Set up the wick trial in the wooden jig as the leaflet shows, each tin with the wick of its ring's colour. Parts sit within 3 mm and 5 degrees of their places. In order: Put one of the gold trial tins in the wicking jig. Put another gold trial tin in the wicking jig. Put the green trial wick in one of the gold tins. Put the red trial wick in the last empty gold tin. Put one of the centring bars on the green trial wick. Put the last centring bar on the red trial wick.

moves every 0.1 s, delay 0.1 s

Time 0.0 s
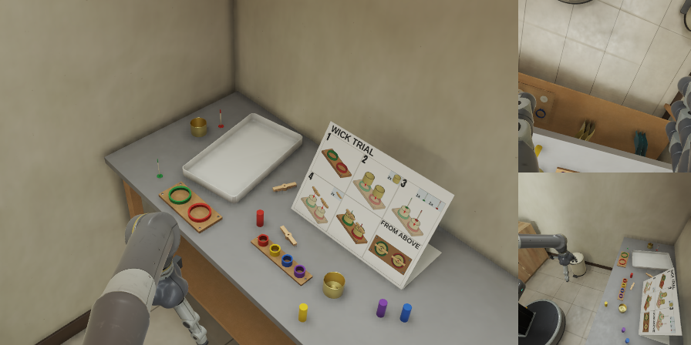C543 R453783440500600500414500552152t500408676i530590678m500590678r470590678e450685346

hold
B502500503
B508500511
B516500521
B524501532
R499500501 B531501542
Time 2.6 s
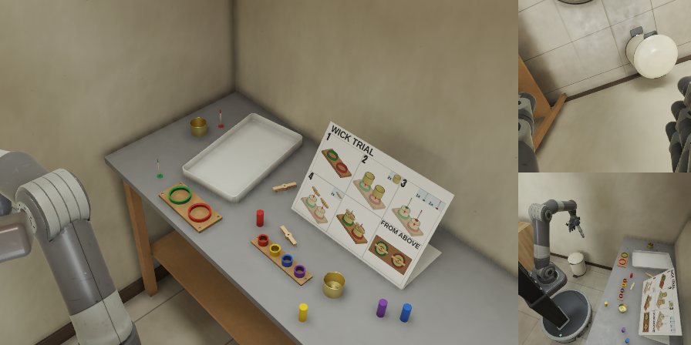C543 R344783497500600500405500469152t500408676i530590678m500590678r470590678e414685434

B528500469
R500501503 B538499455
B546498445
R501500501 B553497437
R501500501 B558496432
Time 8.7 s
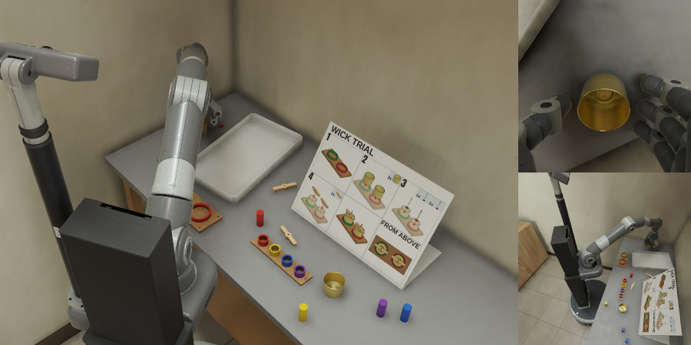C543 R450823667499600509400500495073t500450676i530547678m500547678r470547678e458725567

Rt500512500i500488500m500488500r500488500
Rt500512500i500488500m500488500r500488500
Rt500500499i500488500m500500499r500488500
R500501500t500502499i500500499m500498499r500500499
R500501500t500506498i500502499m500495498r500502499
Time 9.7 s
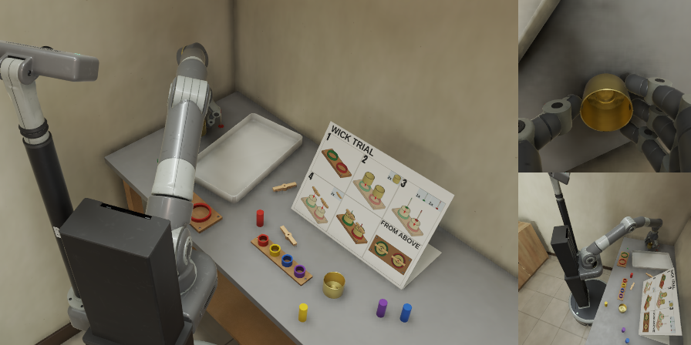C543 R450823667499600509400500495053t500463676i530530677m500539679r470530677e458725567

Ri500498500r500498500
hold
R500499500
R500495500
R500488500
R500477498
R500469494500501500500
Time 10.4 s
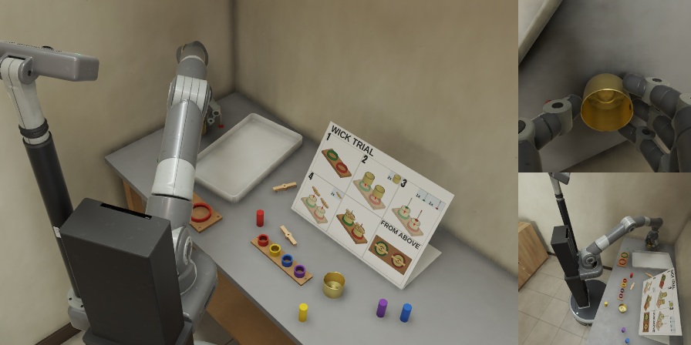C543 R450820667499600509400500494053t500463676i530528677m500539679r470528677e458723566

R498464483500504500500
R497464473500506500500
R496469463500508500500
R495478456499509500500
R495486452499509500500
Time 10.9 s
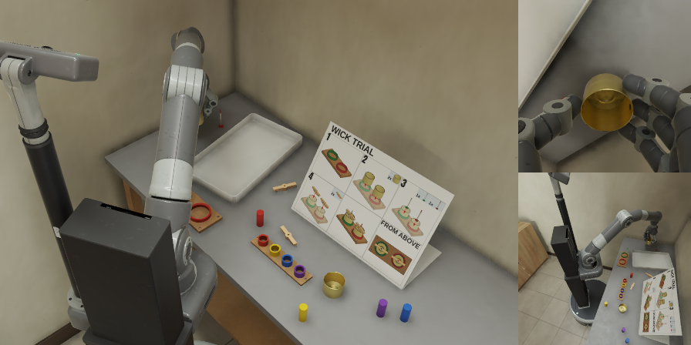C543 R449802654500600510400500505053t500463676i530528677m500539679r470528677e457703550

R495492450499509500500
R494496449499510500500
R494499449499510500500
R494500449499509500500
R495500449499509500500
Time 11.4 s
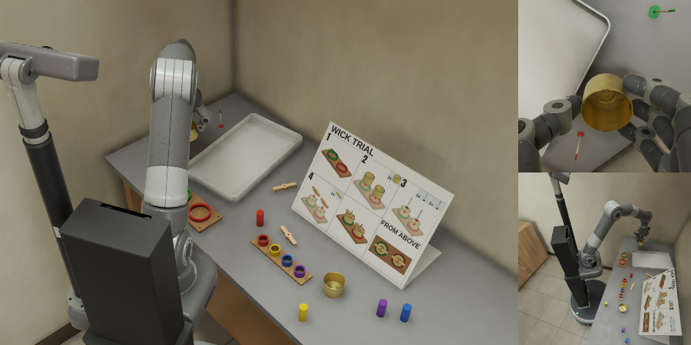C543 R446799626502600510403500523053t500463676i530528677m500539679r470528677e453687528

R494500449498509501500
R494501449498509501500
R495503450499509500500
R495504452499509500500
R495507457499507500500
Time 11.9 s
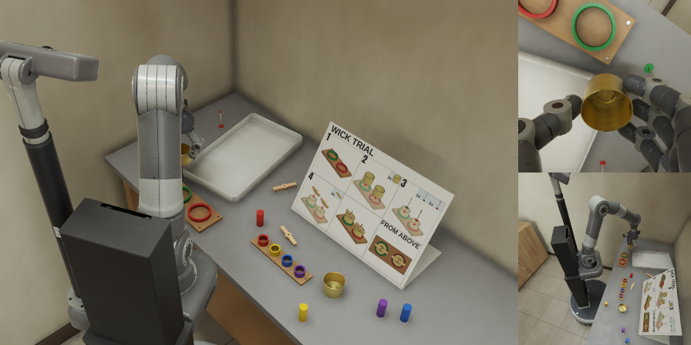C543 R443800598503600509408500539053t500463676i530528677m500539679r470528677e448679506

R496510465499504500500
R497512477499502500500
R498512487
R499507495
R500502499
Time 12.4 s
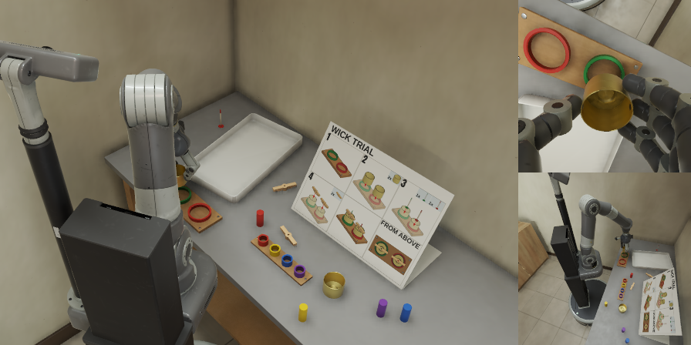C543 R441806583504600508411500545053t500463676i530528677m500539679r470528677e446678499

hold
hold
R502508500500500501500
R503517501500500502500
R503523501500500502500
R502524500500500502500
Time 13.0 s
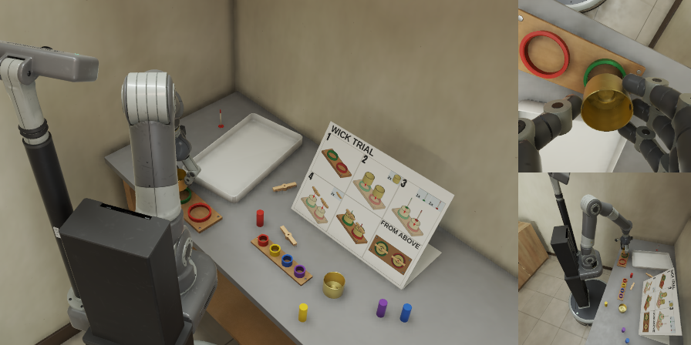C543 R442811584502600508411498545053t500463676i530528677m500539679r470528677e448678504

R501519500
R500513500
R499510499501500500500
R500509499t500507499m500490498
R500506500t500502500m500497500
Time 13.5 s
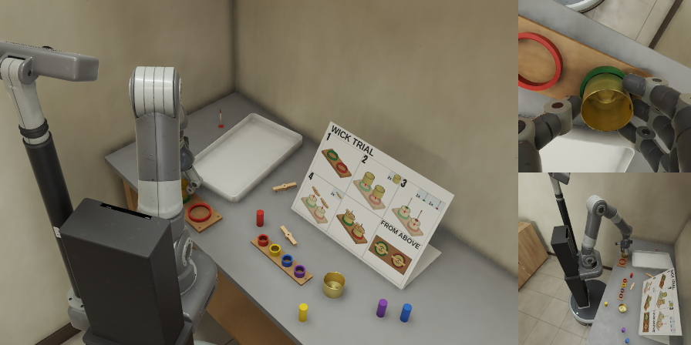C543 R442820584501600508411497545053t500463676i530528677m500539679r470528677e449680510

Rt500499500i500501500m500501500r500501500
Rt500498500i500503500m500502500r500503500
Rt500496500i500504500m500503500r500504500
Rt500495500i500505500m500504500r500505500
Rt500491500i500514501m500508500r500514501
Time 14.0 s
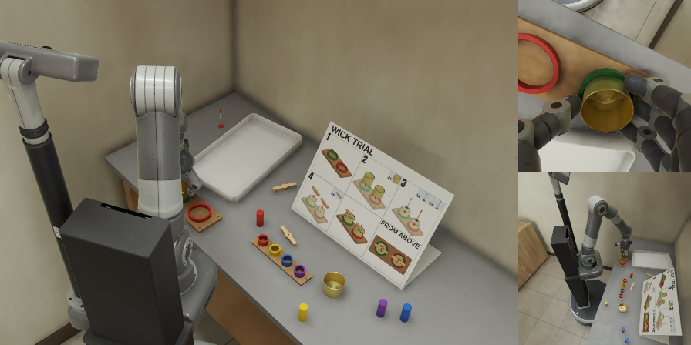C543 R442821584501600508411497545059t500460676i530531677m500542679r470531677e449680510

Rt500494500m500505499
Rm500500499
Rt500498500
Ri500502500r500502500
hold
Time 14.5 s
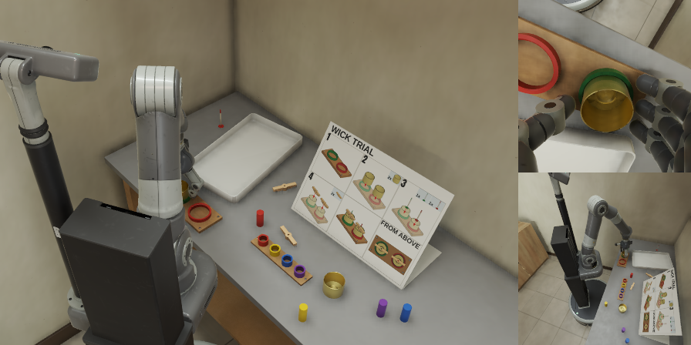C543 R442821584501600508411497545068t500454676i530544678m500545678r470544678e449680510

hold
R500493500
R501485500t500496500i500505500m500503500r500505500
R502476499t500493500i500508500m500506500r500508500
R504469496i500507500r500507500
R516468487500502500500
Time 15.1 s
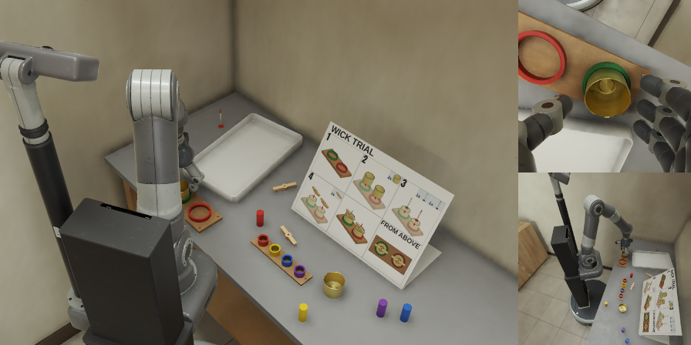C543 R443811583501600509411497545077t500449676i530550678m500549678r470550678e448678501

R529472477499505500500m500502500
R538481471499508500500
R541489468498510500500
R542495467498512500500
R543498467498513500500
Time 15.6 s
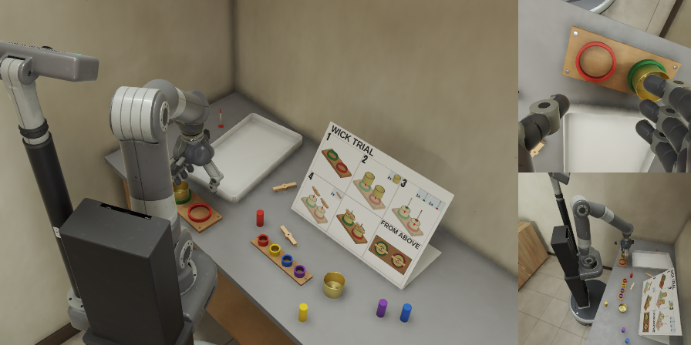C543 R463801568501600508419497558081t500447676i530551678m500551678r470551678e444676483

R543500466498514500500
R543501466498514500500
R543500466498513500500
R543500466498513500500
R543501467498513499500
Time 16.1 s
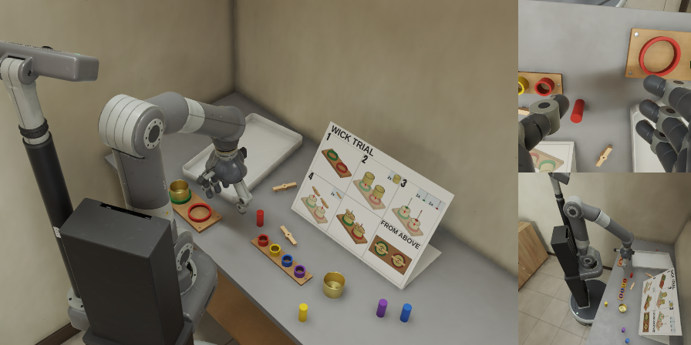C543 R487800549501600506436497577081t500447676i530551678m500551678r470551678e442677476

R543501467498513499500
R543501466498514500500
R543501466498514500500
R544501466498513500500
R544501466498513500500
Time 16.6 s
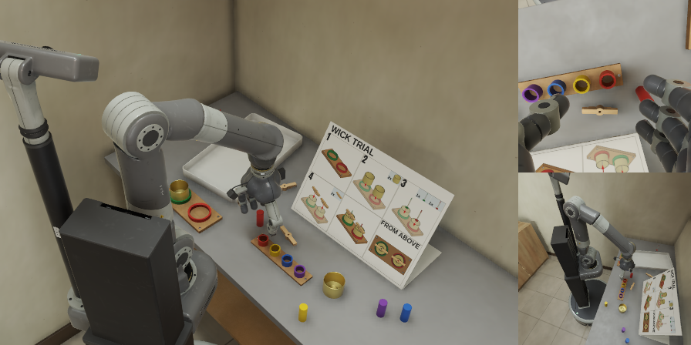C543 R511801531501600503457498590081t500447676i530551678m500551678r470551678e445676479

R544500466498513500500
R543500466498513500500
R542501466498513500500
R542502467499513500500
R543503467499512500500
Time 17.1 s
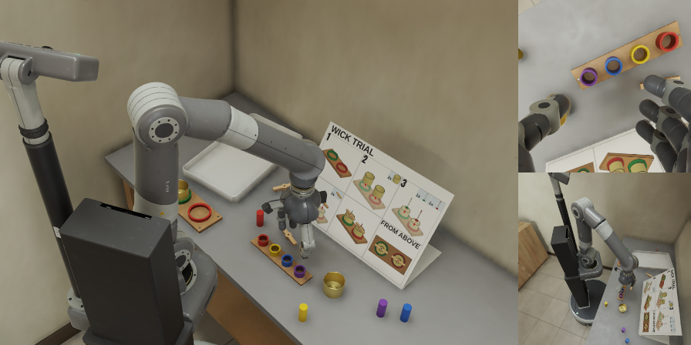C543 R534801513500600501481499598081t500447676i530551678m500551678r470551678e456677487

R542504467499511500500
R537507470499508500500
R531510475499505499500
R521512484
R511512491499501499500
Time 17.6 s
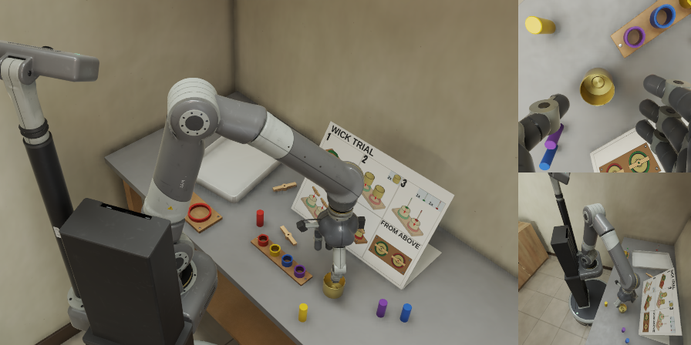C543 R553805499499600500494500600081t500447676i530551678m500551678r470551678e472681495

R504507496
R501502499
hold
hold
hold
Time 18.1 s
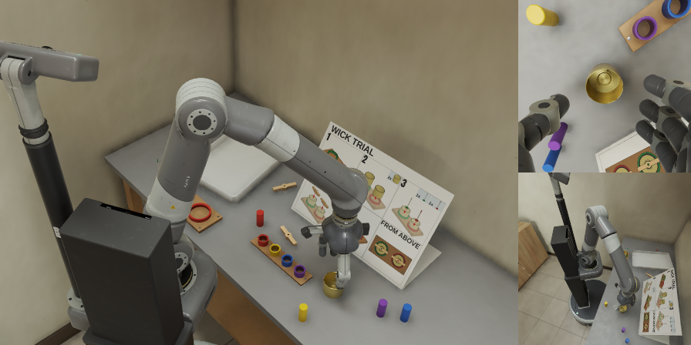C543 R554807498500600500494500600081t500447676i530551678m500551678r470551678e473681496

R500506499
R499514499
R499522499
R499526499t500502500i500497500m500498500r500497500
R499524500t500504500i500498500r500498500
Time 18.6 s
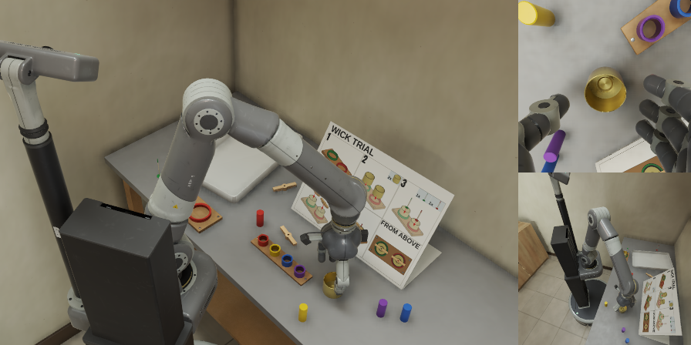C543 R554816497500600500494500600081t500447676i530551678m500551678r470551678e479683499

R499520500t500502500i500497500r500497500
R499515499t500504500m500498500
R500510500t500500501i500499500m500499500r500499500
R500505500t500500501
Rt500499500
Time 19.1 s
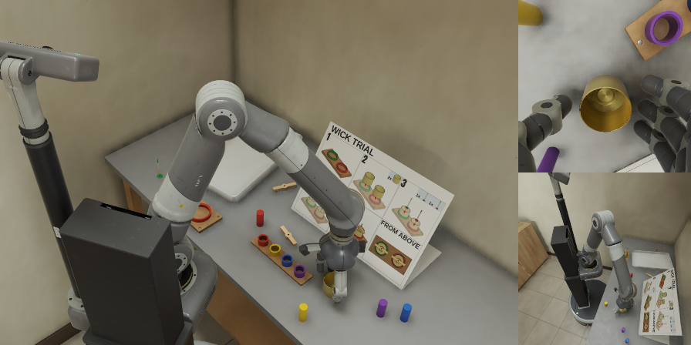C543 R554824497500600500494500600076t500450676i530549678m500549678r470549678e483685501

hold
Rt500504499i500496500m500496500r500496500
Rt500512500i500488500m500488500r500488500
Rt500512500i500488500m500488500r500488500
Rt500512500i500488500m500488500r500488500
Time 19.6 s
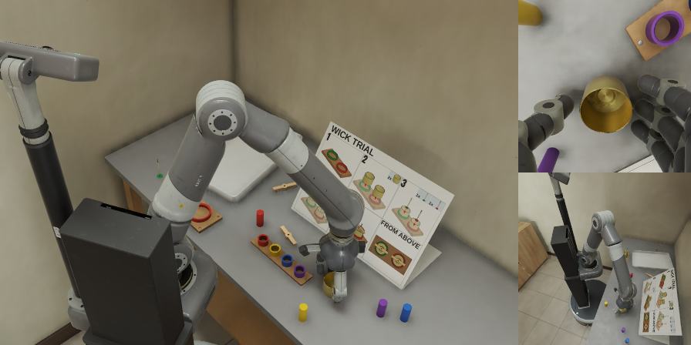C543 R554823497500600500494500600060t500457676i530540678m500540678r470540678e483685501

Rt500512500i500488500m500488500r500488500
Rt500500499i500487500m500501500r500487500
Rt500502499i500500499m500499499r500500499
Rt500505498i500502499m500496499r500502499
Rt500510498i500502499m500493499r500502499
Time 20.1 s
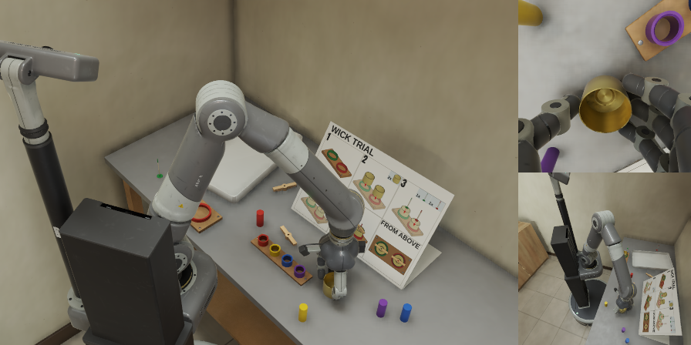C543 R554823497500600500494500600054t500461676i530531678m500539678r470531678e483685501

Rt500510498
Ri500497500m500491499r500498500
Rt500508499r500498500
Rt500508499m500489498r500498500
Ri500498500m500488498r500498500
Rt500509499
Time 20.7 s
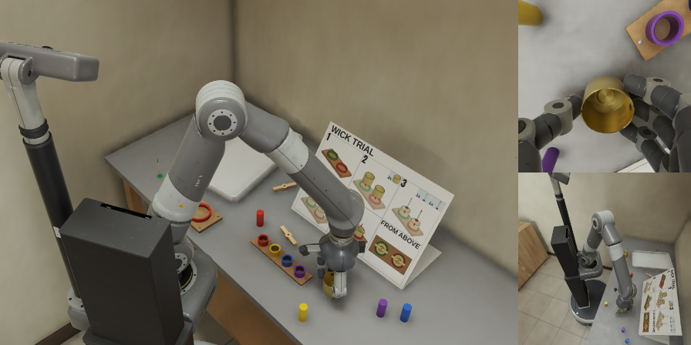C543 R554823497500600500494500600052t500464675i530529677m500540679r470529677e483685501

R500499501
R500494501
R500487500
R497476501
R493467505
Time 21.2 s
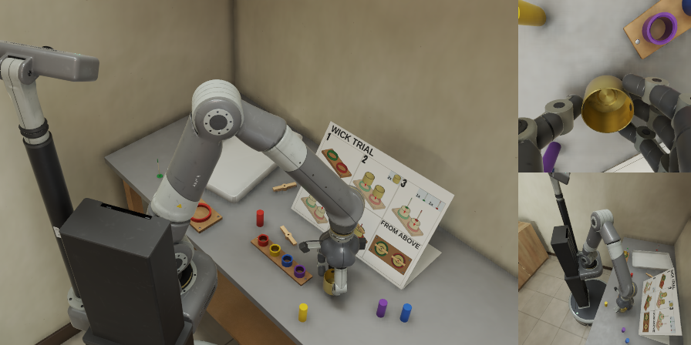C543 R553817498500600500494500600052t500464676i530528677m500540679r470528677e479683499

R484462512500502500500
R474463519500503501500
R465471525500503501500
R460481529500503500500
R458489531500504501500
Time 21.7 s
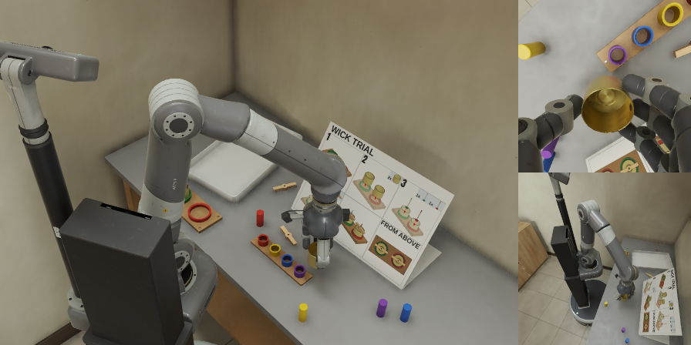C543 R540801507501600500498500600052t500464676i530528677m500540679r470528677e462678490

R457495532500504501500
R456498533500504501500
R455499532500504501500
R456500532500503501500
R457501532501503501500
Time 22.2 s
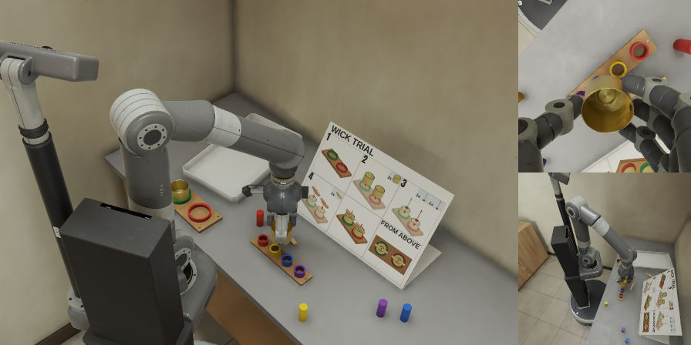C543 R516799524501600499506501600052t500464676i530528677m500540679r470528677e447676480

R456500532501504501500
R455500532501504501500
R456500533501503501500
R457500533501503501500
R456500532501504501500
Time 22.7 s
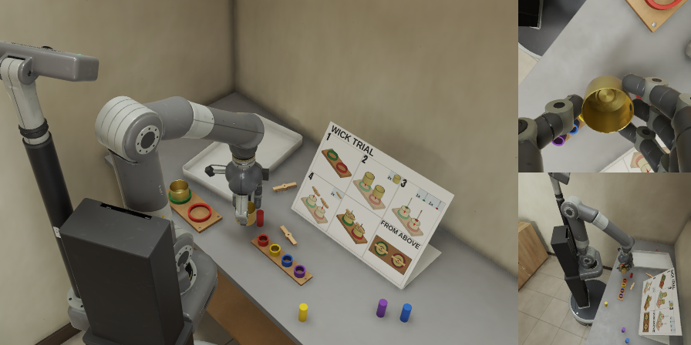C543 R489799544501600500513500599052t500464676i530528677m500540679r470528677e441677475

R456501532500504501500
R457503533500503501500
R457505533501503502500
R461507528
R468509524501501501500
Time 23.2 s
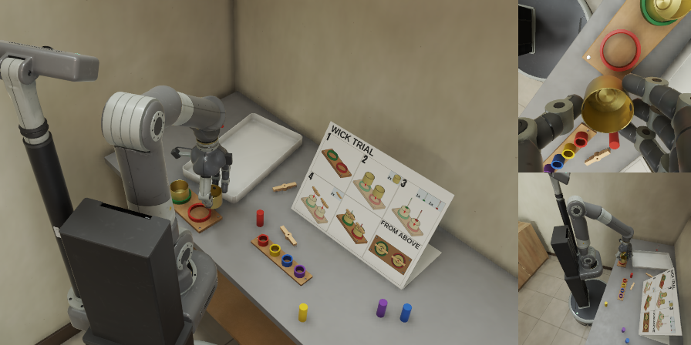C543 R465801560501600499519501598052t500464676i530528677m500540679r470528677e443676482

R478512517501501501500
R488513510
R495508504
R499503501
hold
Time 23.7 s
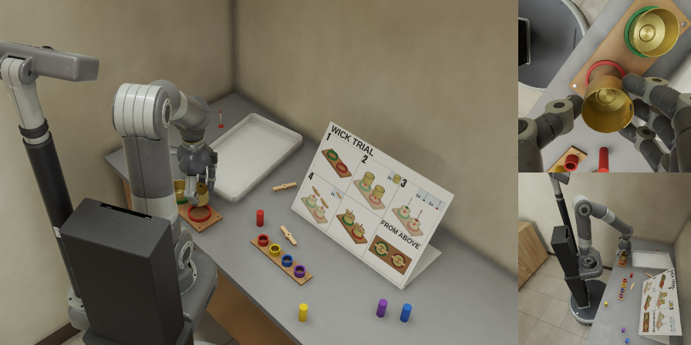C543 R459806565500600500520500598052t500464676i530528677m500540679r470528677e445676488

hold
R500508499501500500500
R499517498502500500500
R499522498502500500500
R499523499
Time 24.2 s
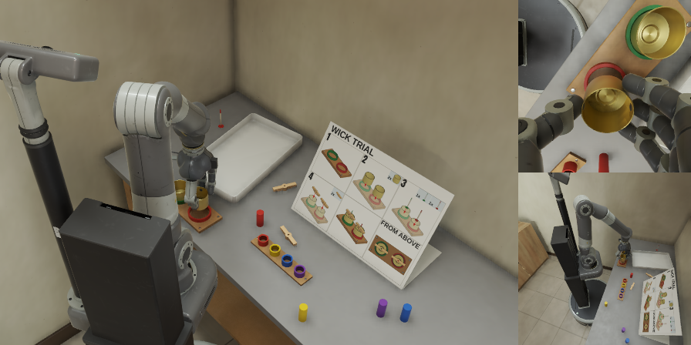C543 R458812564500600502520498598052t500464676i530528677m500540679r470528677e447677491

R500519500501500500500
R500513500
R500509499
R500508499t500506499m500490499r500499500
R500505500t500502500m500497500r500499500
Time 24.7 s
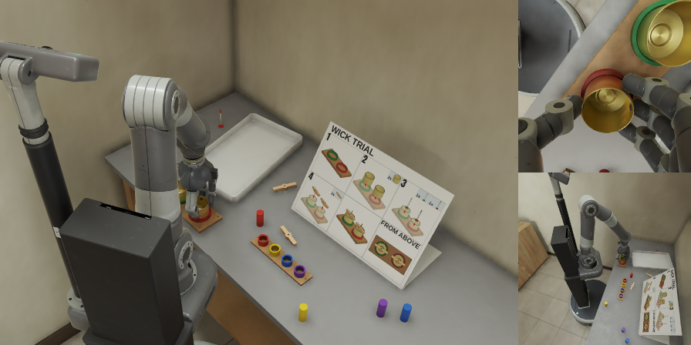C543 R458820564500600503520497598052t500464676i530528677m500540679r470528677e449677497

Rt500499500i500501500m500501500r500501500
Rt500498500i500503500m500502500r500503500
Rt500497500i500504500m500503500r500504500
Rt500496500i500505500m500504500r500505500
Rt500490499i500514500m500509499r500514500
Rm500506499
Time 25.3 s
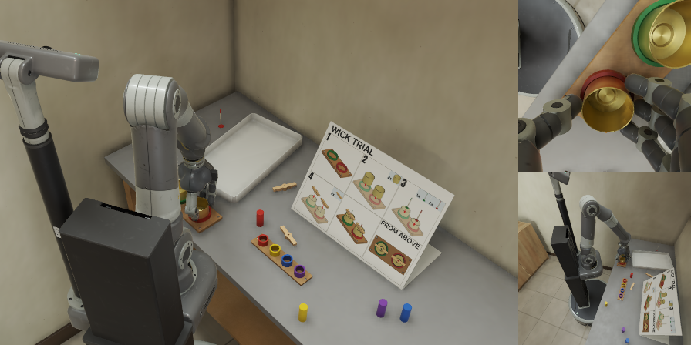C543 R458820564500600503520497598060t500461676i530532678m500544679r470532677e449677497

Rt500494499m500501499
Rt500497500m500496500
Ri500502500m500496500
Rr500501501
Ri500501501
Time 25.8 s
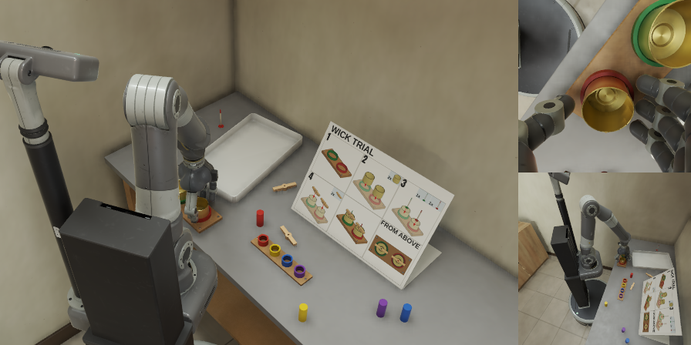C543 R458820564500600503520497598069t500453676i530544678m500545678r470544678e449677497

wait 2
R500494500
R500486501t500504500i500496500m500496500r500496500
R500476501t500512500i500488500m500488500r500488500
R497469504t500512500i500488500m500488500r500488500
R488467516501500500500t500512500i500487500m500488500r500487500
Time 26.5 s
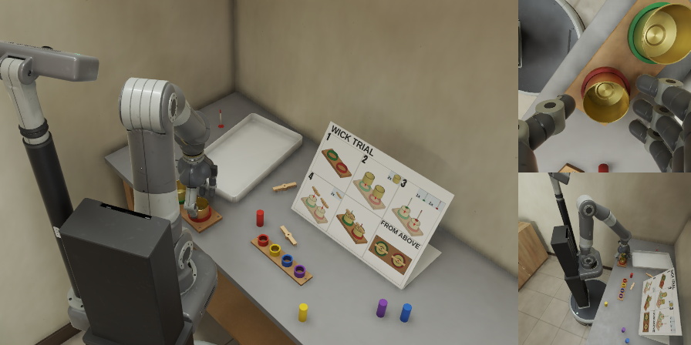C543 R458812565500600503520497598058t500458676i530538678m500539678r470538678e446676489

R478471529t500512500i500489500m500488500r500489500
R471481537501500499500t500507500i500494500m500495500r500494500
R468490541502500499500t500505500i500495500m500494500r500495500
R467496542503500500500t500501500i500498500m500499500r500498500
R467499542503500500500t500504499i500497499m500497499r500497499
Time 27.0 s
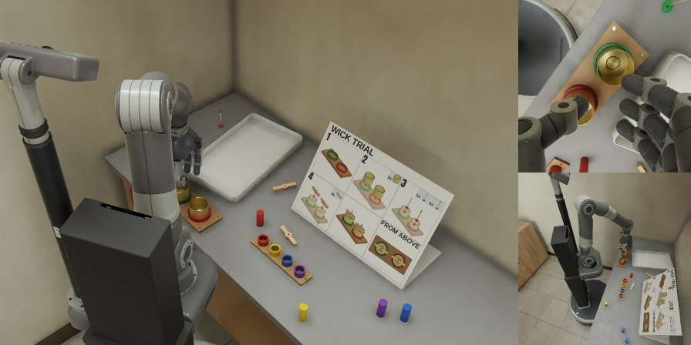C543 R444801583502600506520494598033t500470676i530526678m500527678r470526678e447677498

R468501542503500500500t500502500m500499500
R468502541503500500500t500505499i500497499m500497499r500497499
R471503537503500500500t500501500i500499500m500499500r500499500
R475504531t500504499i500498500m500498500r500498500
R482505523502500500500t500500501i500501501m500500501r500502501
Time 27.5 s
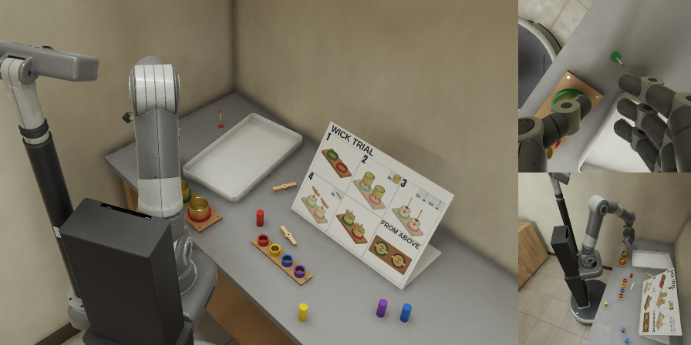C543 R427802604502600510520490597027t500474675i530523678m500524678r470523678e447682518

R489506515e502506515
R495504507m500501500
Rt500499500i500501500r500501500
hold
hold
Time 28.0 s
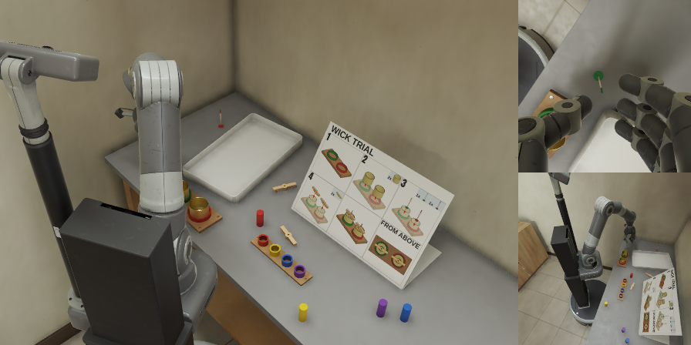C543 R422804610502599511521489597028t500474676i530524678m500525678r470525678e448684522

R500508500
R499515499t500504500i500495500m500496500r500495500
R499520499t500505500m500495500
R500521500i500495500m500495500r500495500
R501518500t500502500i500499500m500499500r500499500
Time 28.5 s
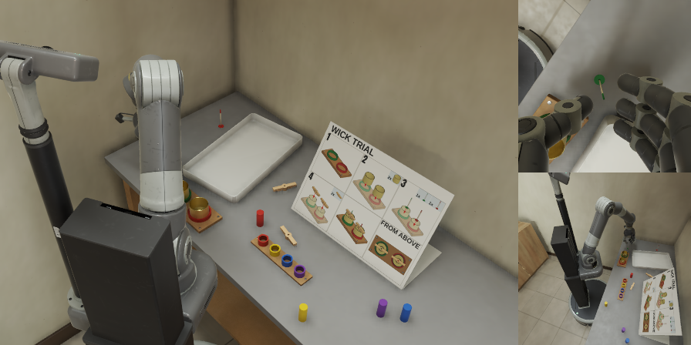C543 R422811610502599511520489597022t500476676i530521678m500521678r470521678e448686526

R501512500t500504498i500497499m500498499r500497499
R500505499t500501500i500499500m500499500r500499500
R500501500t500504499i500497499m500498499r500497499
hold
Rt500502500i500497500m500498500r500497500
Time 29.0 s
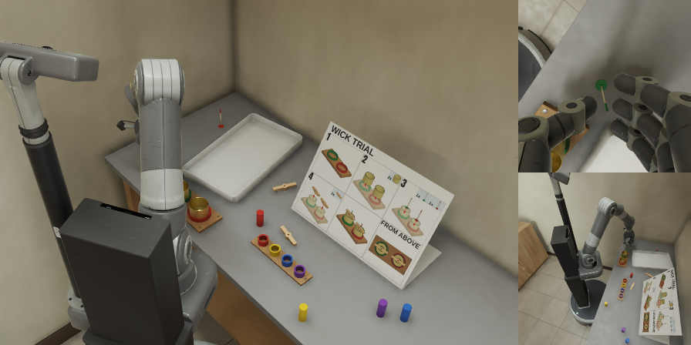C543 R422815610502599511521489597015t500481675i530517677m500519677r470517677e448687528

Rt500503501i500496501m500497501r500496501
Rt500503501
Ri500495500m500496500r500495500
Rt500504500i500494500m500495500r500494500
Rt500505500i500494500m500495500r500494500
Rt500505500i500495500m500495500r500495500
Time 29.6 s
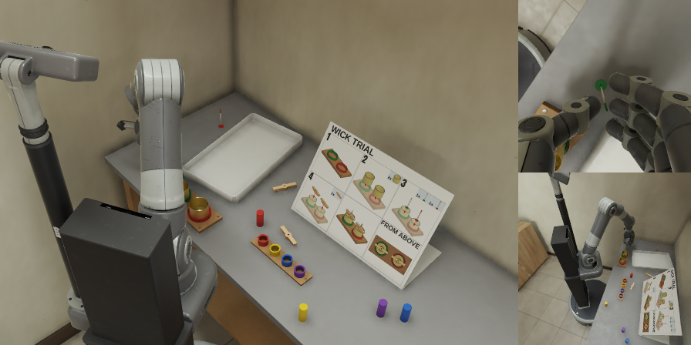C543 R422815610502599511521489597006t500485676i530511678m500514678r470511678e448687528

Rt500505500m500495500r500496500
Rt500502500m500498500r500499500
Rt500502499i500498499m500499499r500498499
Rt500504498i500498499m500497498
Rr500498499
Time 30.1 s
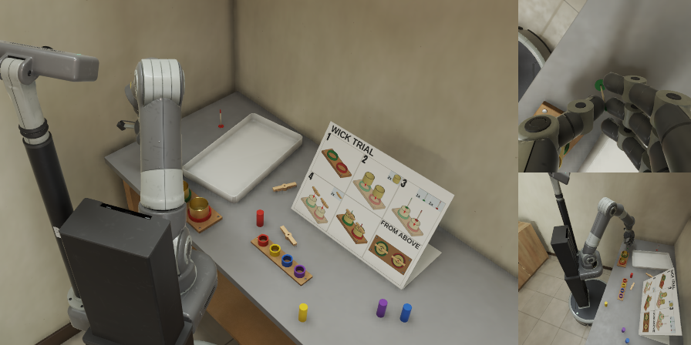C543 R422815610502599511521489597000t500489676i530506678m500511678r470506678e448687528

Rt500504498i500497499m500496498r500497499
R500499500m500496499
R500494500
R500488500
R501479499t500503499
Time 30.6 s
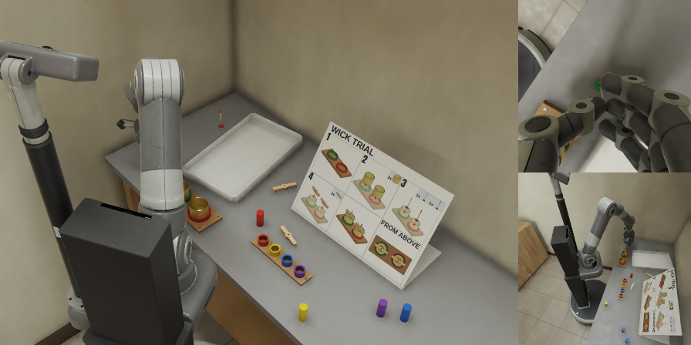C543 R422812610502599511520489597000t500489675i530504677m500511678r470504677e448686526

R502470497m500495498
R505462493
R509458487
R516464478
R522474469
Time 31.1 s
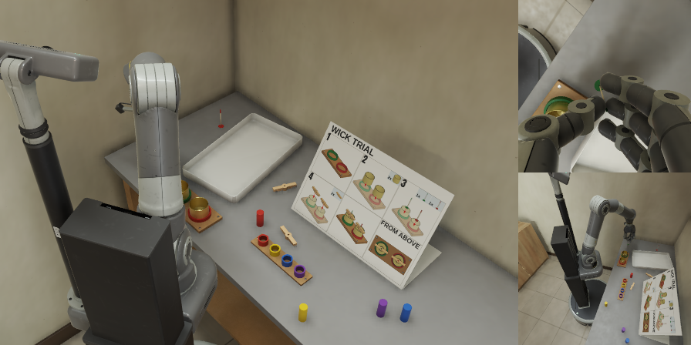C543 R427793604502599512520488597000t500489675i530504677m500511678r470504677e447680510

R526487463
R528498461
R525507466
R520513473
R512515483
